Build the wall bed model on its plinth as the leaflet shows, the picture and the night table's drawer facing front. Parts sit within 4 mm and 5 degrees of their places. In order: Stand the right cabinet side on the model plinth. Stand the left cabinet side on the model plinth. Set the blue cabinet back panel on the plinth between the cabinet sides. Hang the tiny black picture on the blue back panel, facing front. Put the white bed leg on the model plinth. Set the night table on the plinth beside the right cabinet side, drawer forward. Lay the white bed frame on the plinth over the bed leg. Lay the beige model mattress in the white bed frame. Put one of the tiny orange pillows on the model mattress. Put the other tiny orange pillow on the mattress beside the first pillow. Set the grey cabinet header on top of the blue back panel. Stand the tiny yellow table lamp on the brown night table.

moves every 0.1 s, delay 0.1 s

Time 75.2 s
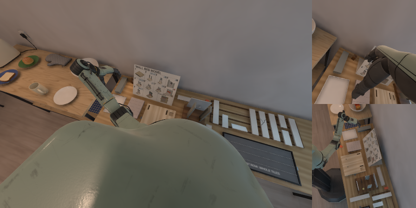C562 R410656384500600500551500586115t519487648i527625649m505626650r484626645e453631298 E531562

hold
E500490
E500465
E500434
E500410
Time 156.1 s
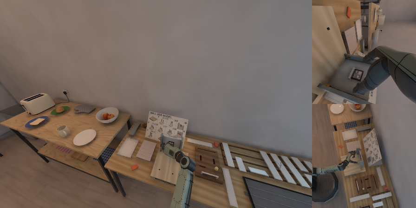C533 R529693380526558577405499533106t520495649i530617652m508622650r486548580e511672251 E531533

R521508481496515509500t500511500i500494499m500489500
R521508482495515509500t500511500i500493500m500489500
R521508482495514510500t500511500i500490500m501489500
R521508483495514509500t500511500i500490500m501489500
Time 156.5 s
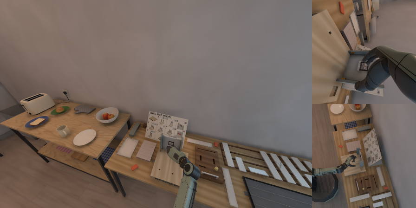C533 R540698370533568565417488555079t520510649i531608650m508607650r486548580e508673245 E531533

R522507484495515509500t500509500i500490500m500489500
R523507484495515509500t500508500i500490500m500489500
R524507485495515509500t500508500i500489500m500489500
R525507487495514509500t500508500i500489500m500489500
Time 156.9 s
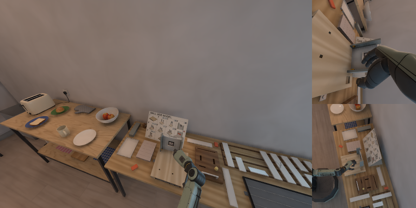C533 R550701362535578552434481572054t520522649i531596650m508593650r486548580e507673242 E531533

R526507488495514509500t500509500i500489500m500490500
R527507489495515509500t500502500i500494500m500495500
R527507490495515509500t500503500i500494500m500496500
R528507490495514509500t500500499i500498500m500499500r500500499
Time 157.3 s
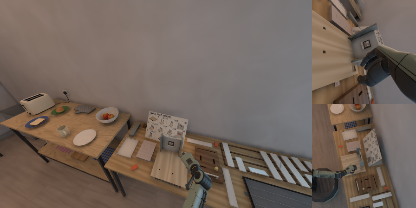C533 R561705356533586538454479586032t520531649i531583650m508581650r486548580e509673243 E531533

R529507491495514509500t500505499i500496499m500497499r500500498
R530506493495515509500t500502500i500498500m500499500r500500499
R530507493495515510500i500498500m500498500
R530507493495515509500t500505499i500496499m500497499r500500498
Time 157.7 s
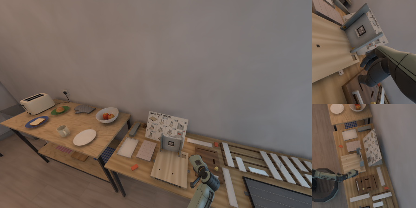C533 R574708352526593525478481596026t520533648i531579650m508578650r486548579e513673247 E531533

R530507493495514509500t499500500i500500499m500501500r500500501
R531506493495514509500i500501500
R532506493495514509500t500498501
R531507493495514509500
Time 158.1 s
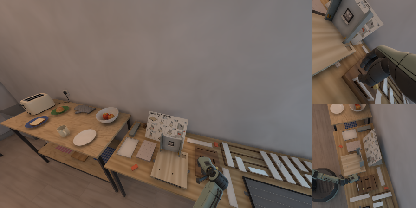C533 R587712348516598513502486599024t519534648i531578649m508578650r486548579e520671252 E531533

R529506494495514508500
R525505494496512507500
R519504495497509506500
R514503497498507504500
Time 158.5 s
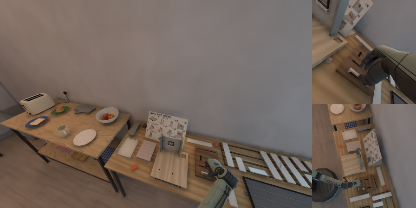C533 R599715345504600504523495597026t520534649i531578650m508579650r486548580e529669257 E531533

R507501498
R502500499499501500500
hold
hold
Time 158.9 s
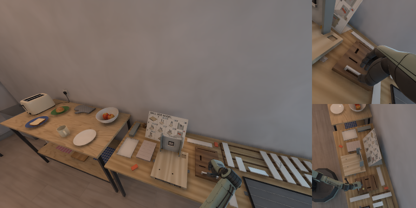C533 R603716344500600502530498595026t520534649i531578650m508579650r486548580e532667259 E531533

R499510501
R500519501
R500520501500499499500
R500516501
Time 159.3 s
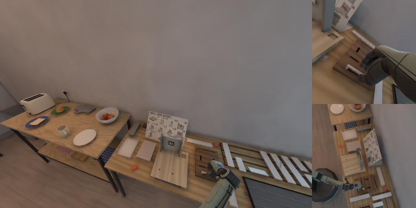C533 R603720344500600501530499596026t520534649i531578650m508579650r486548580e532667259 E531533

R499510500
hold
hold
Rt500503500i500499500m500498500
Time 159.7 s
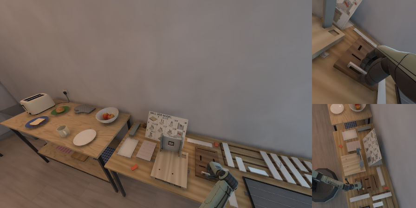C533 R603724344501600501529498596026t520534649i531578650m508579650r486548580e531668259 E531533

Rt500506500i500495500m500495500
Rt500506500
Rt500505500i500495500m500495500
Rt500505500i500495500m500495500
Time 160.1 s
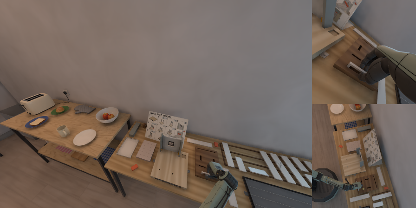C533 R603724344501600501529498596016t520539649i531574650m508574650r486548580e531668259 E531533

Rt500505500i500495500m500495500
Rt500505500i500495500m500495500
Rt500505500i500495500m500495500
Rt499500500i500494500m500495500
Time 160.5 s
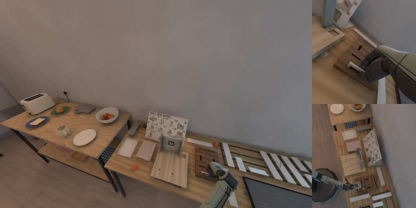C533 R603724344501600502529498596007t520544649i531569650m508569650r486548580e531668259 E531533

Rt500507497i499497498m500497498r500500499
Rt501515494i498495497m499495496r500500496
Rt502523492i498494497m499494496
Rt502520493i498492497m499493496r500500496
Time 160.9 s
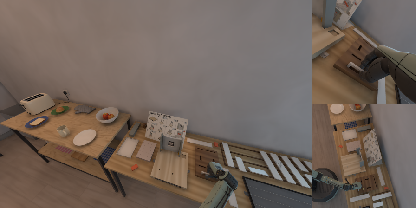C533 R603724344501600501529498596004t520544649i531567650m508567650r486548578e531668259 E531533

Rt502518494r500500497
R500499500i498490496m499491496r500500497
R500494500r500501497
R500488500r500501497
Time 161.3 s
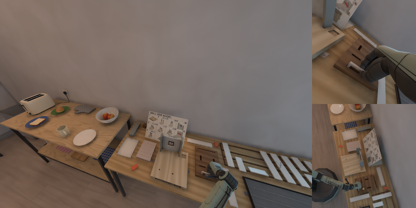C533 R603724344501600501529498596003t519546648i530568650m508568649r487548573e531668259 E531533

R500484500
R500484500i499491497r500501497
R500490500
hold
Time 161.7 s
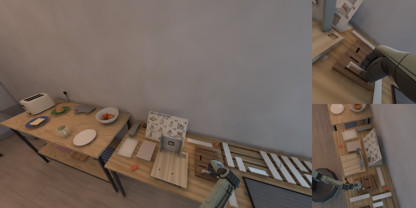C533 R603718344501600502529498596003t519546648i530568650m507568649r486550570e531668259 E531533

Rr500501498
hold
R497499501
R485497502499500501500
R470496503498500501500
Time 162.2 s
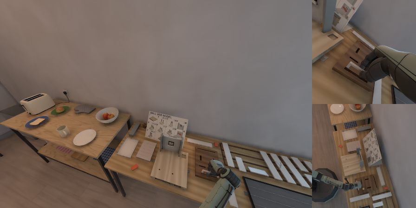C533 R603717344501600502529498596003t519546648i531568650m507568649r486551568e531668259 E531533

R459494504497500500500
R452493505497500501500
R450494506497500501500
R451495506497499501500
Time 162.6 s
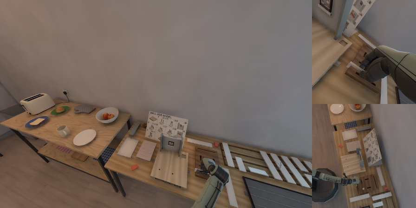C533 R588715345500600498529502596003t519546648i531568650m507568649r486551567e522670256 E531533

R451496506497499502500
R450498506497500502500
R449500506497500502500
R450501506497499502500
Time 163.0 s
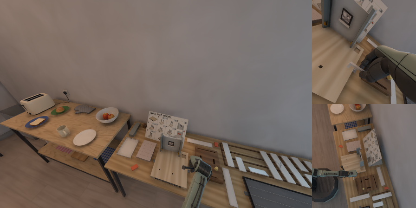C533 R563713348499600493529507596003t519546648i531568650m507568649r486551567e514672252 E531533

R450502506497499502500
R451503506497500502500
R451505506497500502500
R451506506497499501500
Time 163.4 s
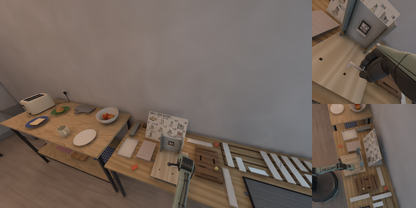C533 R544714350497599489528511595003t519546648i531568650m507568649r486551567e509673249 E531533

R456506505497499501500
R463507504498500502500
R476510503
R488513501
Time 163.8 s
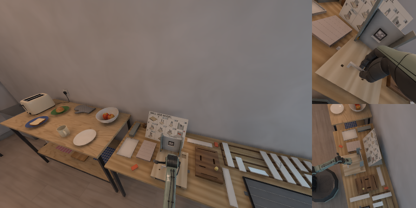C533 R523716352496599484527516595003t519546648i531568650m507568649r486551567e507673249 E531533

R496509500
hold
hold
R500501500
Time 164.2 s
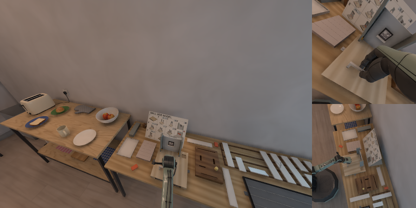C533 R518720353495599484527517595003t519546648i531568650m507568649r486551567e506673248 E531533

R501503500
R501505500
R501505500
R500505500
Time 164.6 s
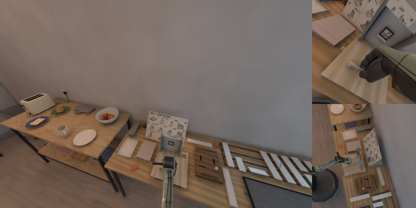C533 R518722353495599484527517595003t519546648i531568650m507568649r486551567e506673248 E531533

R500503501
R501502502
R501501502
R501501502
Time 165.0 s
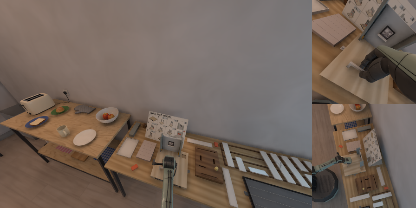C533 R519723353495599484527517595003t519546648i531568650m507568649r486551567e506673248 E531533

R500501500502500500500
R499500498505500499500
R499501497506500498500
R499502496506500498500t502517494i498490496m500492497r500501500
